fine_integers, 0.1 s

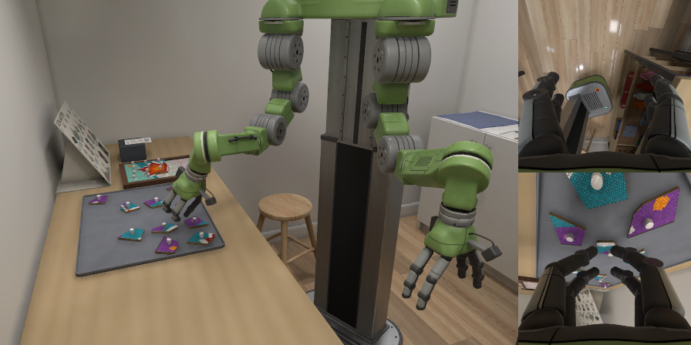R 485 -226 77, 10 -50 -86, 98 19 0, 18, tips 18 -17 146, 18 17 147, -18 17 146, -18 -17 146. L 336 465 96, 0 0 -100, 93 -36 0, 126, tips 18 74 147, 18 -74 147, -18 -74 147, -18 74 147. Base. Camera 1050 674 601, -66 -66 -37, -71 71 -1
48533,-22634,7686,17173,20695,-4663,1751,1837,-1682,14635,1842,1669,14677,-1842,1673,14630,-1842,-1673,14628,33614,46513,9642,25862,17822,13,12610,1842,7400,14657,1842,-7408,14654,-1842,-7408,14653,-1842,7408,14653,0,0,0

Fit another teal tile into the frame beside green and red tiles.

47331,-18326,7200,18427,19934,-4957,1748,1837,-1685,14631,1842,1681,14673,-1842,1614,14626,-1842,-1610,14624,33615,46516,9637,25860,17822,7,12610,1842,7401,14657,1842,-7409,14653,-1842,-7409,14653,-1842,7408,14653,9,5,3
